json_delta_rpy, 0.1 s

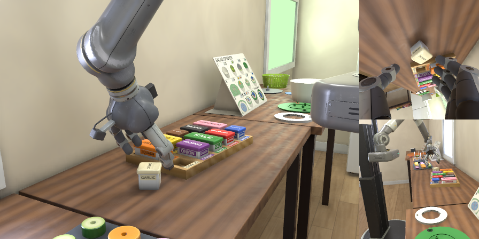R 477 279 969, 21 -50 -84, 97 -3 26, 88, tips 0 -62 176, 30 48 178, 0 49 178, -30 48 178. Base. Camera -97 770 1220, 67 -70 -24, -72 -69 -2

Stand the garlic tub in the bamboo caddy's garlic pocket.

{"arm": {"position": {"x": 1.2, "y": -2.0, "z": 0.6}, "rotation": {"roll": 2.4, "pitch": -0.1, "yaw": -3.4}, "grip": 0.48, "thumb": {"thumb_x": 0.0, "thumb_y": 3.3, "thumb_z": 0.1}}}
